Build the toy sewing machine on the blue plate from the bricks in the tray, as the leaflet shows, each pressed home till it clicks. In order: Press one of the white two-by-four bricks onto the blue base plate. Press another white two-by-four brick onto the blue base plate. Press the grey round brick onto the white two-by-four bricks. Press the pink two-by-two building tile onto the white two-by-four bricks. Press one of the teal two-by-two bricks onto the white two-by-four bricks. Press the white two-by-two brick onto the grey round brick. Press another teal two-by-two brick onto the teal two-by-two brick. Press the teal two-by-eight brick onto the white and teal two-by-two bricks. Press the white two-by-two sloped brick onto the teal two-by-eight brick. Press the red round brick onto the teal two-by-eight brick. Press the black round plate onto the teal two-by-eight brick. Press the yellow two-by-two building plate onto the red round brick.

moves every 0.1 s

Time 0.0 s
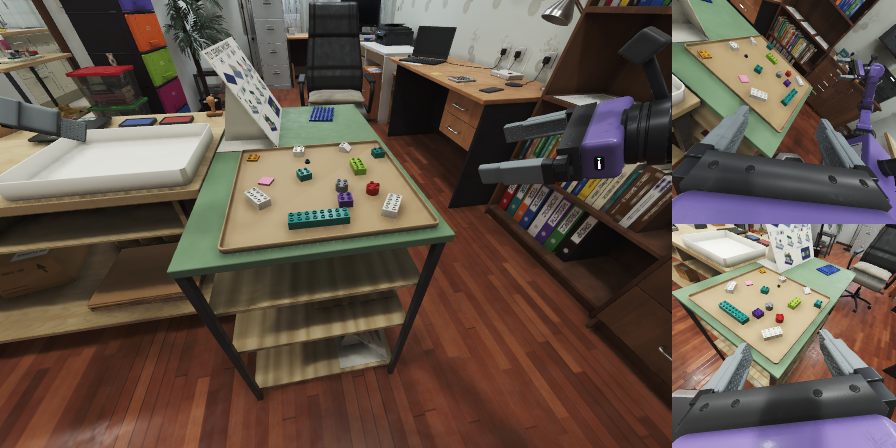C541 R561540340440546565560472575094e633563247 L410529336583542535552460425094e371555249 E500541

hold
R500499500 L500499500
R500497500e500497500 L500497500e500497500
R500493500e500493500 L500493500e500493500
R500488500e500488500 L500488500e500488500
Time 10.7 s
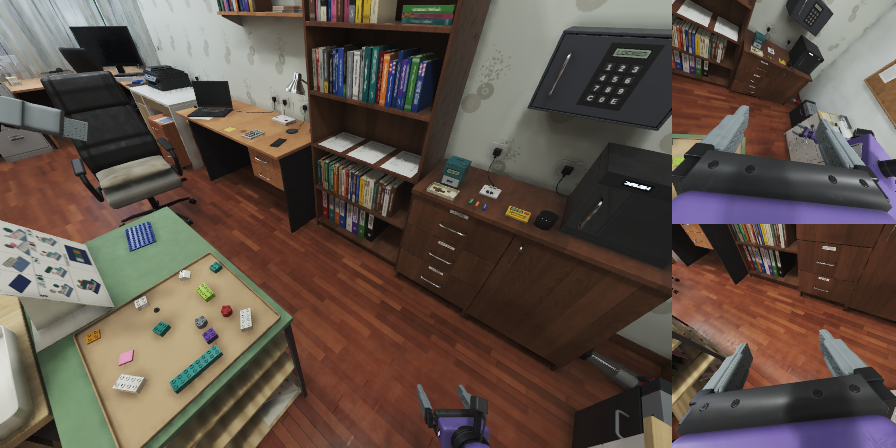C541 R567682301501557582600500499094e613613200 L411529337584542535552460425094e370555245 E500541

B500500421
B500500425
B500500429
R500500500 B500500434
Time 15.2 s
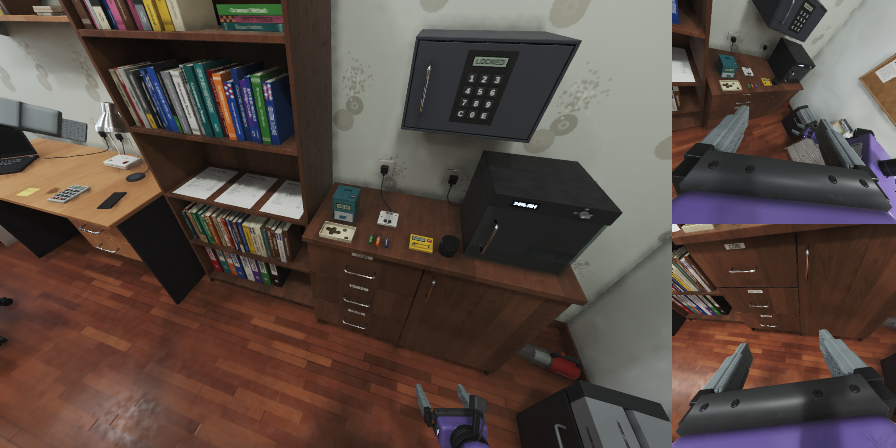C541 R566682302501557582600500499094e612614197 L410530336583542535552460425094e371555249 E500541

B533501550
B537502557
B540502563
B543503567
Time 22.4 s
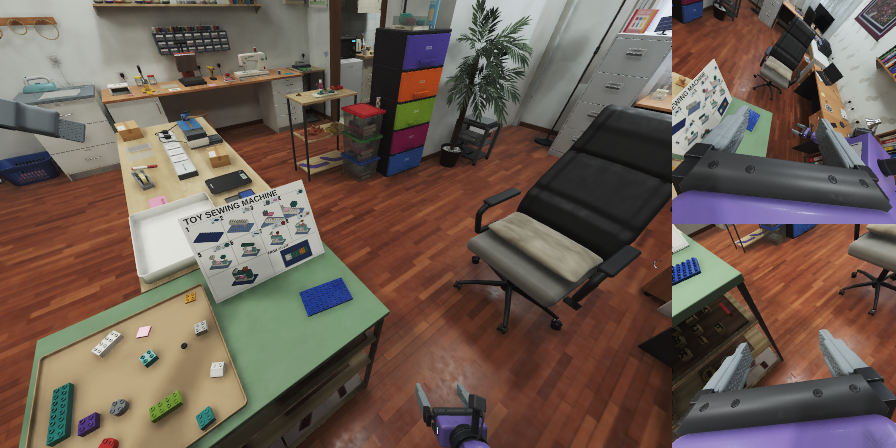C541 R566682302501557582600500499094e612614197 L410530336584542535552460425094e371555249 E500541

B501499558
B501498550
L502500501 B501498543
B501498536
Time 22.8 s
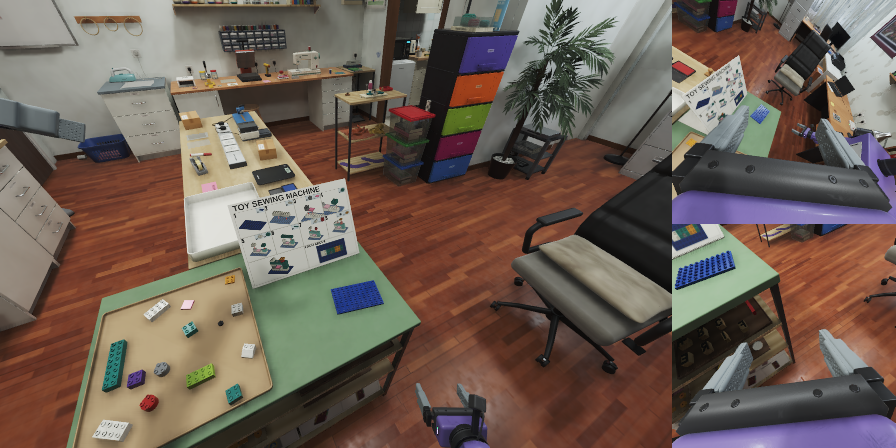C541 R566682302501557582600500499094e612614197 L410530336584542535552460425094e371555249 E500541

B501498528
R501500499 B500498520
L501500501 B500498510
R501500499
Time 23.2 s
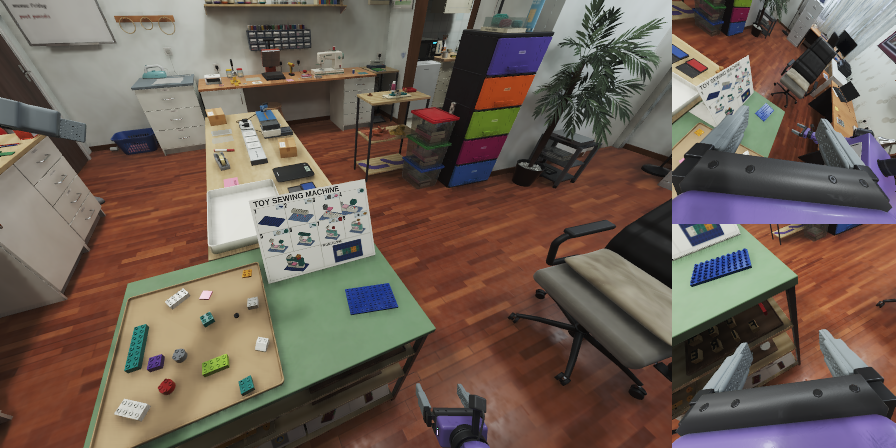C541 R566682302501557582600500499094e612614197 L410530336584542535552460425094e371555249 E500541

hold
hold
hold
hold
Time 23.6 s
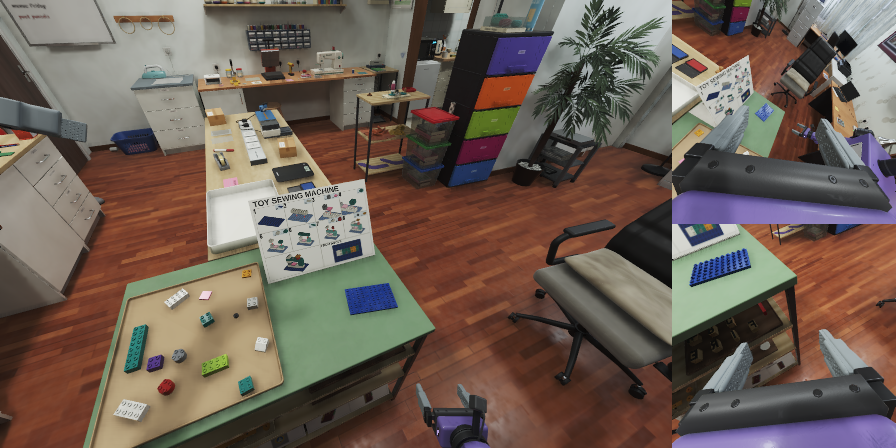C541 R566682302501557582600500499094e612614197 L410530336583542535552460425094e371555249 E500541

hold
hold
hold
B500500500 E507504
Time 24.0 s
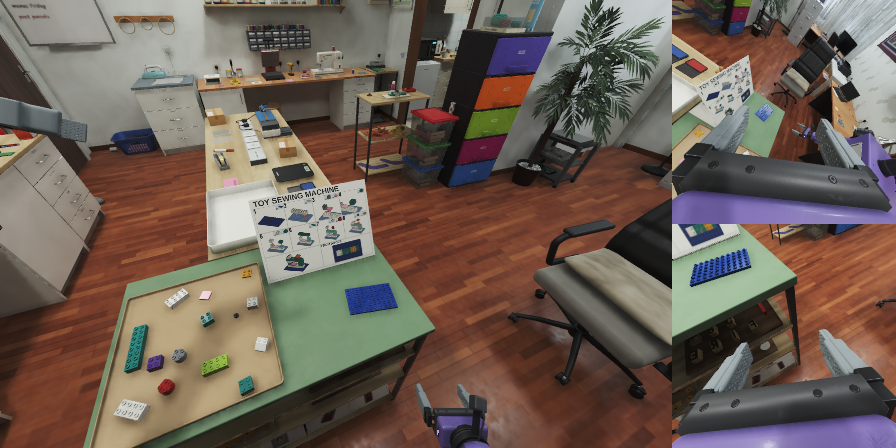C541 R566682302501557582600500499094e612614197 L410530336584542535552460425094e371555249 E500541

E529516
E558533
E579545
E580545
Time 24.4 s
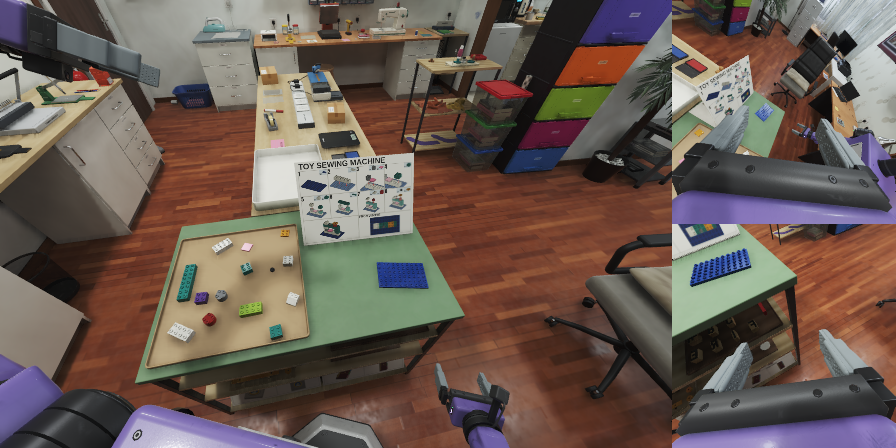C549 R582679286520557579597500476094e602611173 L438527356589542515533460414094e379552281 E514549

E558533
hold
hold
hold
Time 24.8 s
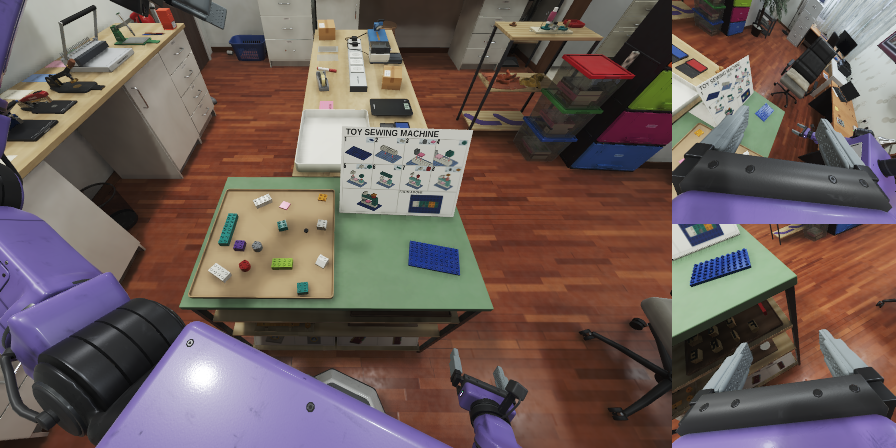C554 R589677275532557576592500461094e592609160 L458525366591542501520460410094e389551300 E523554

hold
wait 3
L500502501499499501500
L501508505498498503500
L502517510495495506500
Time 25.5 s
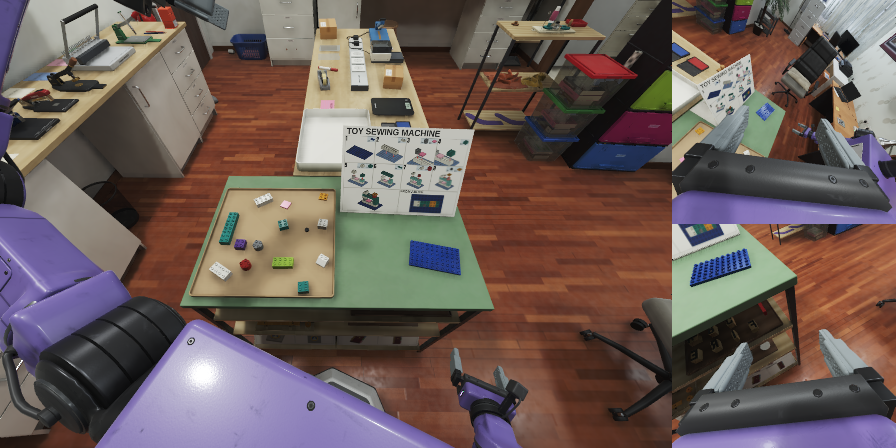C554 R589677274532557575592500461094e592609160 L459526367590544501521459411094e389551300 E523554

L503530518492491510500e503502505
L503543525488487514500e505504509
L502556531486483518500e506506510
L500568536484478521500e507505512
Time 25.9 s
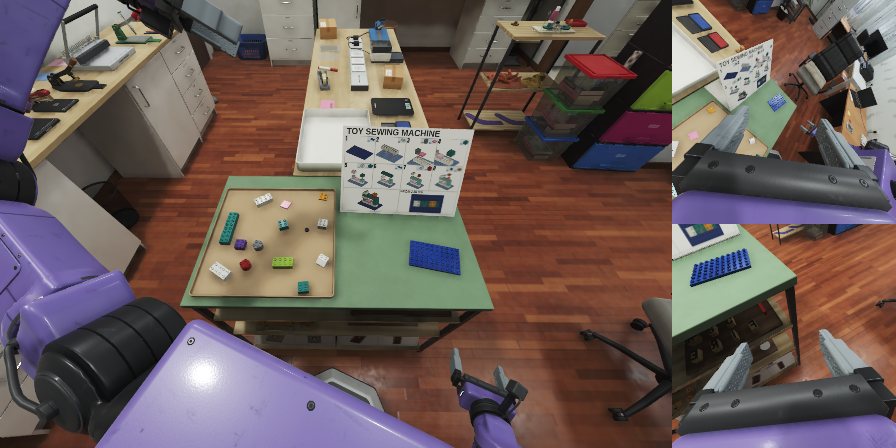C554 R589677274532557575592500461094e592609160 L459540375581558507540453421094e390551303 E523554

L496579539483474525500e507508511
L491587540483470527500e509509515
L485594541484467529500e510513516
L479598540487464531500e510517516
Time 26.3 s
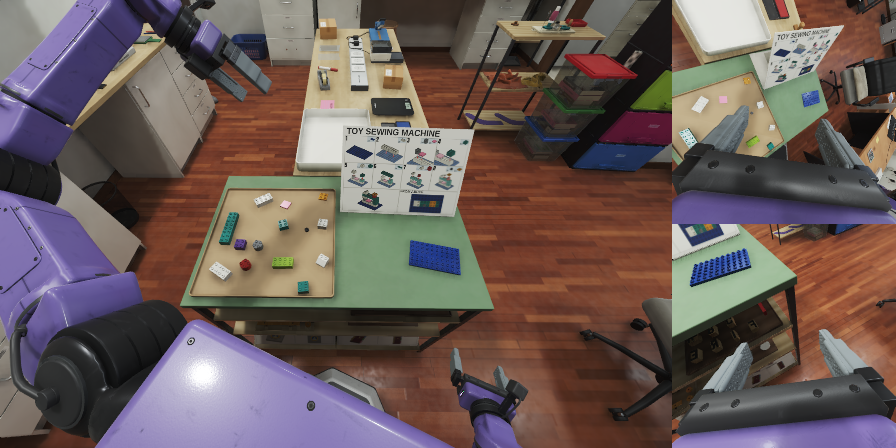C554 R589677274532557575592500461094e592609160 L457568388556581517575458450094e393554307 E523554

L474599539491462532500e511519517
L469598536495461532500e511522516
L467595532500461530500e511525516
L465590528505462529500e510528514
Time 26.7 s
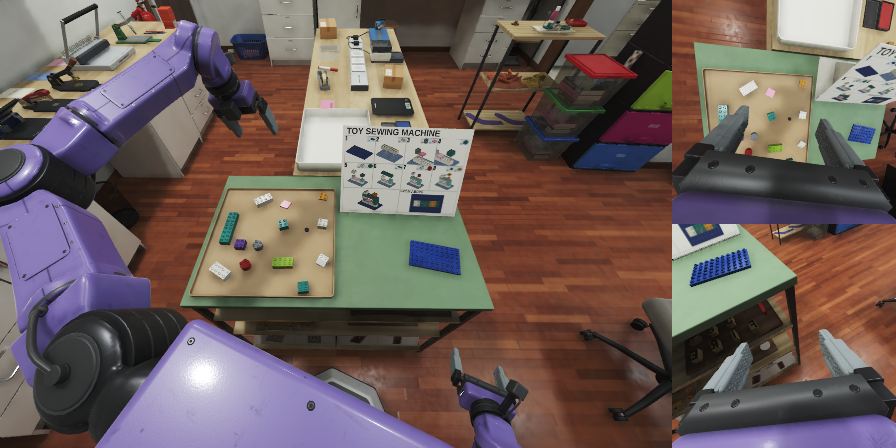C554 R589677274532557575592500461094e592609160 L447600399516595526599486490094e396561312 E523554

L466584525510464527500e509531512
Re499500500 L468577521515468524500e508533509
L472570517519471521500e507534506
L476562513522475518500e505536502
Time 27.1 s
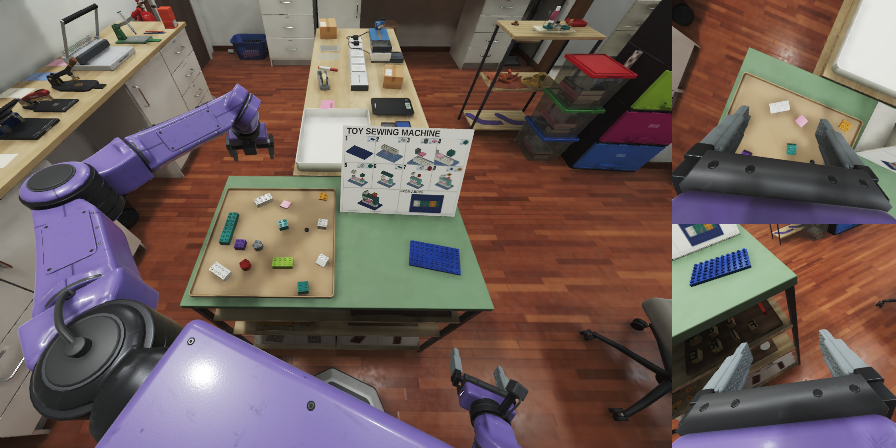C554 R589677274532557575592500461094e592609160 L437625406479590539596511526094e399571316 E523554

L481555509524480514500e504534501
L486549506524484511500e503533498
L490544503524487508500e502531496
L494538500523490505500e502530495
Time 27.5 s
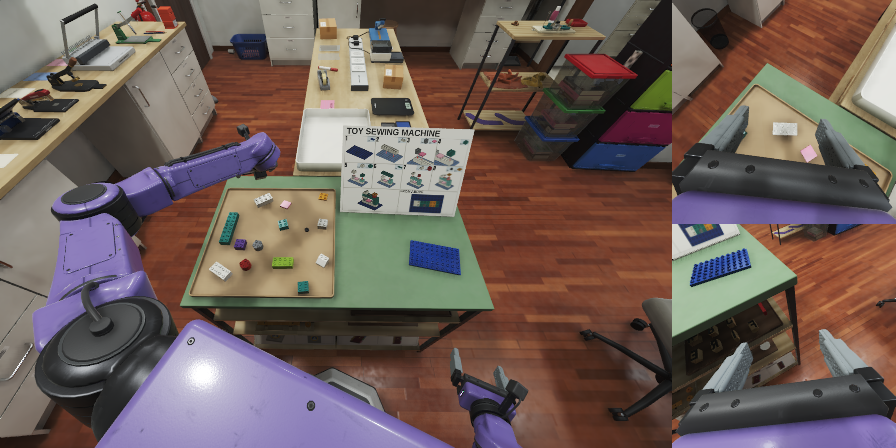C554 R589677274532557575592500461094e592609160 L432641408460574555588513546094e401581316 E523554

L497532498521493503500e500526493
L499527497519496501500e500524493
L500521496516497500500e499519493
L502517496513498500500e499514494
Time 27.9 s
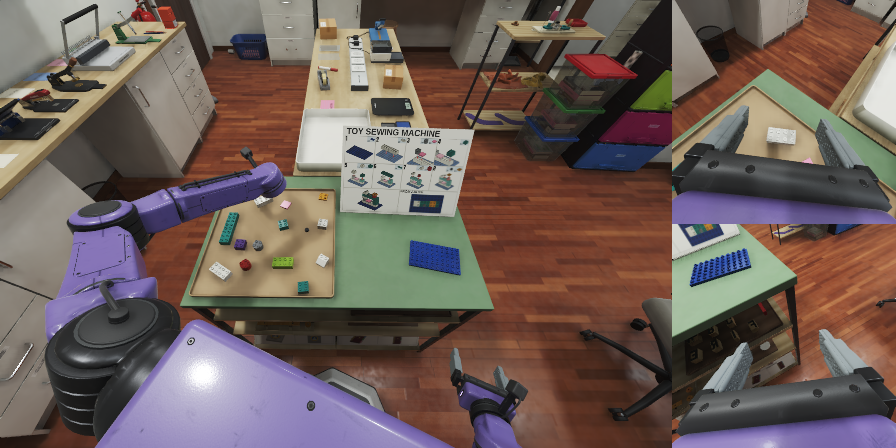C554 R589678274532557575592500461094e592609160 L432649407456561566585504553094e401589314 E523554

L502512496509499500500e500511496
L502508497506500500500
hold
hold
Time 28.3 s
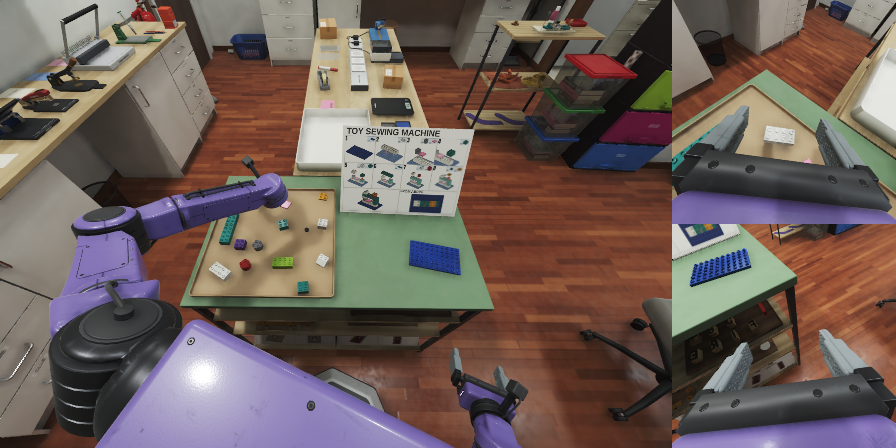C554 R589677274532557575592500461094e592609160 L432652406456556570585500553094e400592312 E523554

hold
hold
L499505502500500500488
L498511504
L497518507
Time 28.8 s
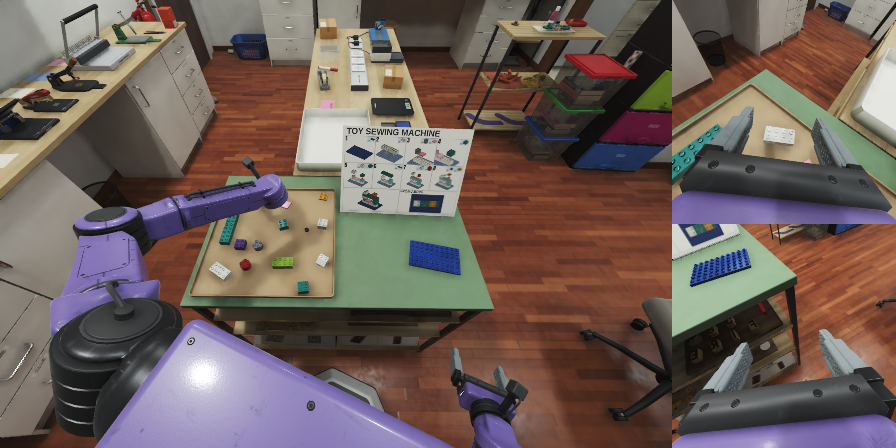C554 R589677274532557575592500461094e592609160 L432653407456556570585500553082e401593313 E523554

L496522510
L495527512500499499500
L495530512
L496533510
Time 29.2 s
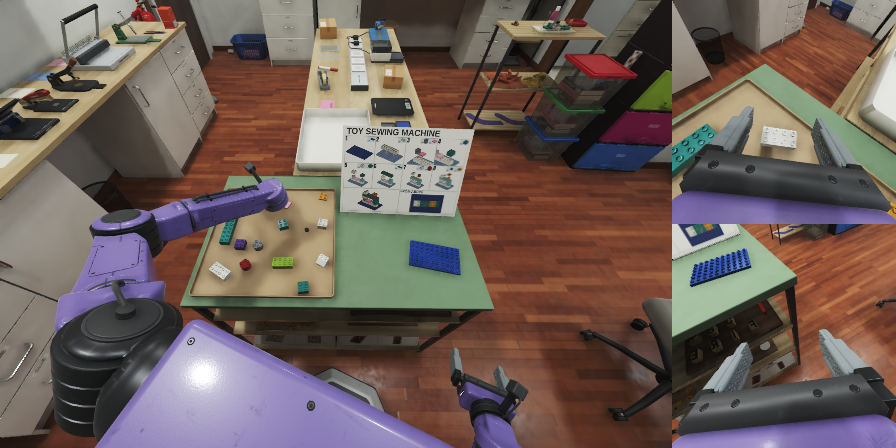C554 R589677274532557575592500461094e592609160 L430661410455556570584500554082e405596314 E523554

L497533507
L499530504
L500525502
L500519500
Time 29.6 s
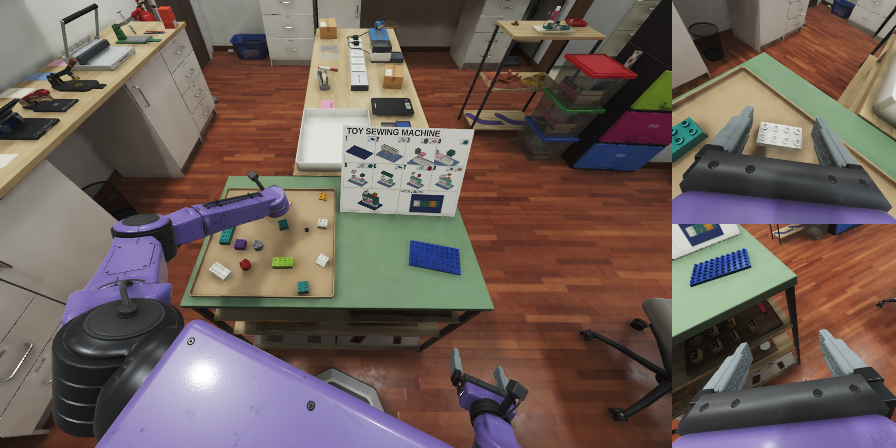C554 R589677274532557575592500461094e592609160 L430671412455556570584500554082e409601315 E523554

L500515500
L500511500
L501508500
L500504500
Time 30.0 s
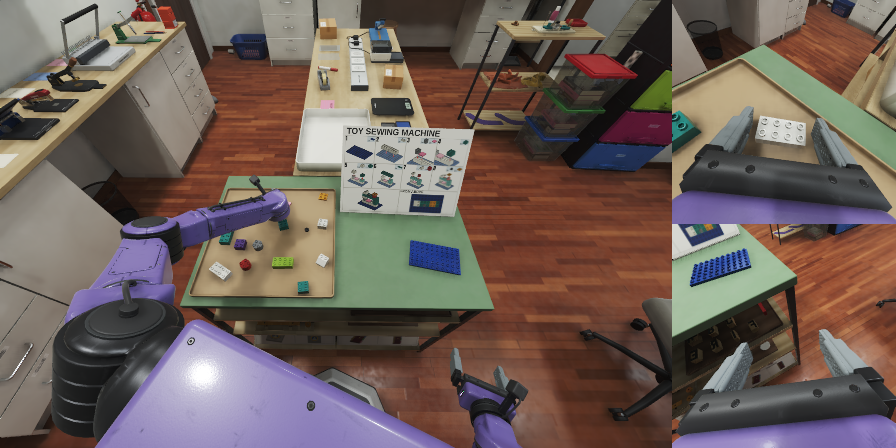C554 R589677274532557575592500461094e592609160 L430675412455556570584500554082e411603315 E523554

hold
hold
L500500500500500500460
L500500500500500500460
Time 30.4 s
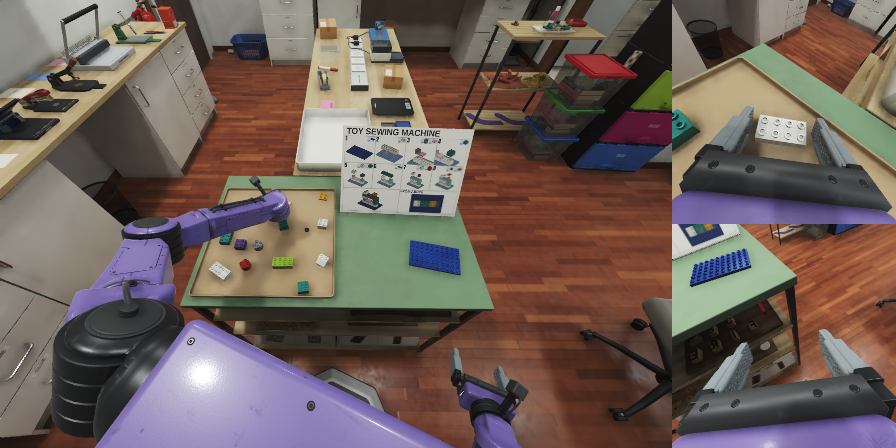C554 R589677274532557575592500461094e592609160 L430675412455556570584500554068e411603315 E523554

L500500500500500500460
L500500500500500500490
L500500500500500500490
L500500500500500500490
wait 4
L500490499
L502480499e491494498
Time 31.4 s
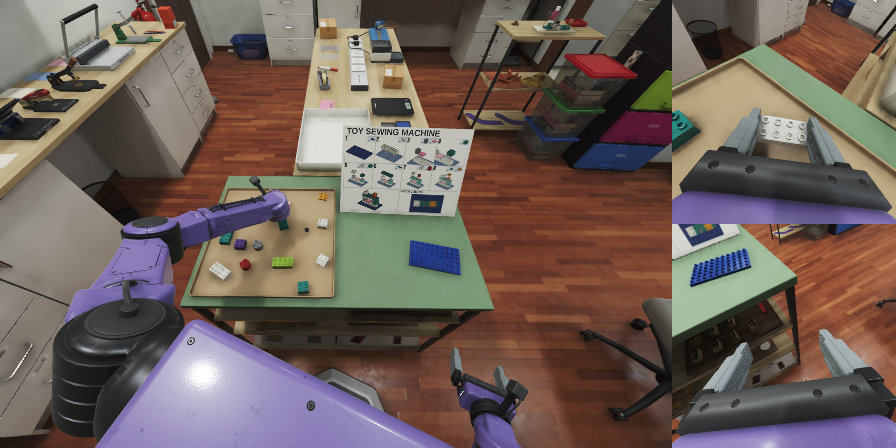C554 R589677274532557575592500461094e592609160 L430674412455556570584500554063e411602315 E523554

L512469495500502500500
L525465490500504500500
L542468483500506500500
L554475478500507500500
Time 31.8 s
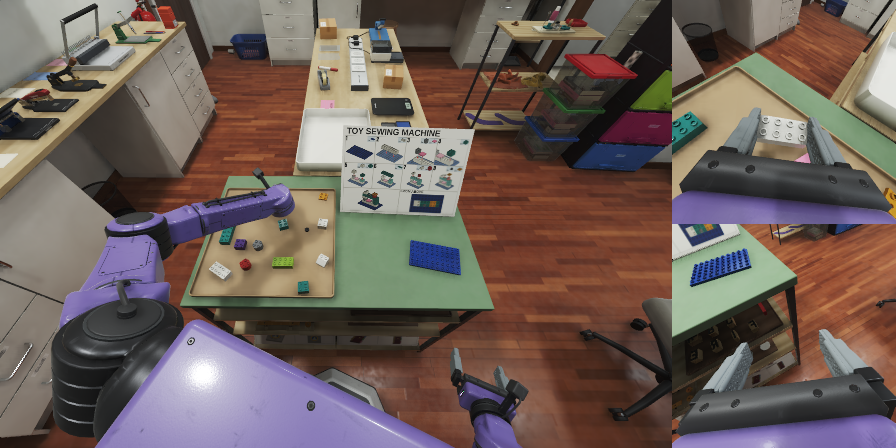C554 R589677274532557575592500461094e592609160 L439664409459556572587499550063e408599315 E523554

L562482475500509501500
L566487474500510501500e513504506
L568491473500510500500e517507507
L569494472500511500500e520509507
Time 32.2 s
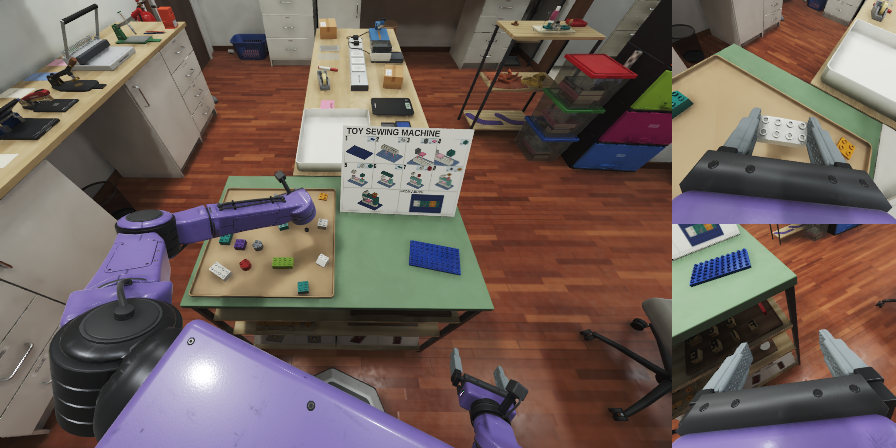C554 R589677274532557575592500461094e592609160 L459660400466556576591500541063e411599317 E523554

L569495472500511500500e523509508
L569496472500512500500
L570497473500512500500
L569498473500513500500
